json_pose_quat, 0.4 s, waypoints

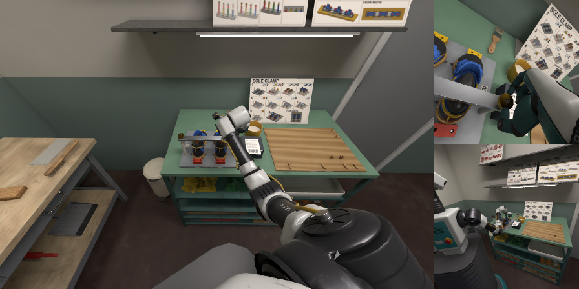R 542 -435 153, 0 1 -100, 70 -71 -1, 15, tips 15 26 107, 17 66 108, 7 45 63, -10 42 56, -22 42 51. Base. Head -30 45. Camera 62 -45 710, 61 -35 -71, -50 -87 0
{"arm": {"position": [0.542, -0.435, 0.153], "rotation": [0.006, -0.925, -0.381, -0.002], "gripper": 0.015, "thumb": [0.015, 0.026, 0.107], "index": [0.017, 0.066, 0.108], "middle": [0.007, 0.045, 0.063], "ring": [-0.010, 0.042, 0.056], "little": [-0.022, 0.042, 0.051]}, "base": [0.000, 0.000, 0.000], "head": [-0.524, 0.785]}

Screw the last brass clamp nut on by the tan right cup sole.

{"arm": {"position": [0.542, -0.435, 0.152], "rotation": [0.005, -0.934, -0.357, 0.002], "gripper": 0.001, "thumb": [0.019, 0.042, 0.100], "index": [0.020, 0.049, 0.099], "ring": [-0.010, 0.042, 0.057], "little": [-0.021, 0.042, 0.051]}, "head": [-0.522, 0.784]}
